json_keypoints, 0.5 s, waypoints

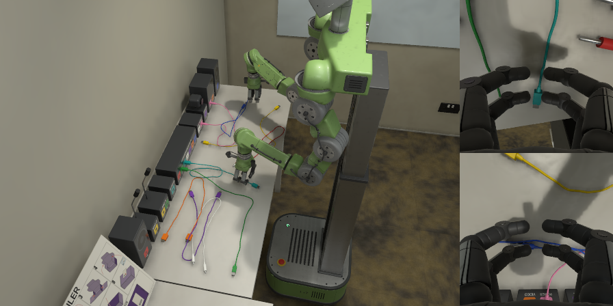R 399 -415 931, -5 -1 -100, -1 100 -1, 14, tips 18 -15 130, 18 15 131, -18 15 131, -18 -15 131. L 341 117 881, 0 0 -100, -26 -97 0, 15, tips 18 16 130, 18 -15 130, -18 -15 130, -18 15 130. Base. Camera 60 1323 2249, 20 -69 -70, -97 -24 -4
{"right": {"points": [405.1, -414.2, 1050.7, 398.9, -431.9, 931.0, 398.5, -397.9, 930.8], "thumb": [18.1, -15.2, 130.5], "index": [18.4, 14.8, 130.7], "middle": [-18.4, 14.9, 130.5], "ring": [-18.4, -14.8, 130.6]}, "left": {"points": [340.9, 116.7, 1001.0, 336.9, 99.9, 881.0, 346.0, 133.6, 881.1], "thumb": [18.5, 15.7, 130.4], "index": [18.4, -15.3, 130.5], "middle": [-18.4, -15.2, 130.5], "ring": [-18.4, 15.0, 130.5]}, "base": [0.0, 0.0, 0.000]}

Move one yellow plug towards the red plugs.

{"right": {"points": [456.7, -302.9, 1050.0, 441.1, -319.9, 931.1, 440.5, -286.1, 931.1], "thumb": [18.1, -15.1, 130.5], "index": [18.4, 14.7, 130.2], "middle": [-18.4, 14.7, 130.4], "ring": [-18.4, -15.4, 130.9]}, "left": {"points": [426.6, 181.4, 1048.1, 429.4, 164.5, 928.1, 423.2, 198.2, 928.1], "thumb": [18.5, 15.1, 130.4], "index": [18.4, -15.8, 130.6], "middle": [-18.4, -15.3, 130.3], "ring": [-18.4, 16.0, 130.6]}, "base": [0.0, -0.1, 0.000]}
